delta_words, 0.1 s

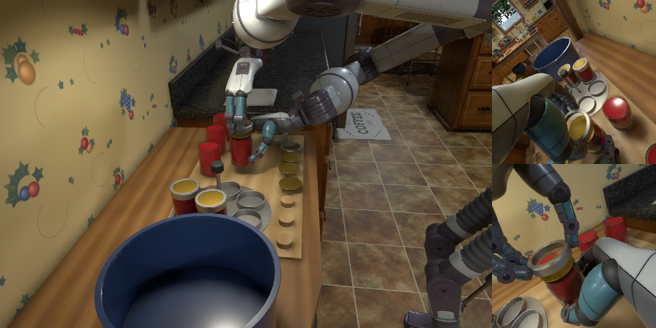R -25 485 910, -60 60 -53, -66 1 75, 58, tips 21 18 153, 30 97 154, 5 97 155. L -29 386 904, 1 100 0, 19 0 98, 59, tips 22 -18 153, 34 -99 154, 9 -97 154. Base. Camera 551, -2 50 87, 100 4 0

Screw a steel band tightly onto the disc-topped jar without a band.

R up 1 tipaway 0 close 15t503531494i499480497m501488497 L down 14 tipaway 0 close 15t501481497i499510499m500511498 B500500500
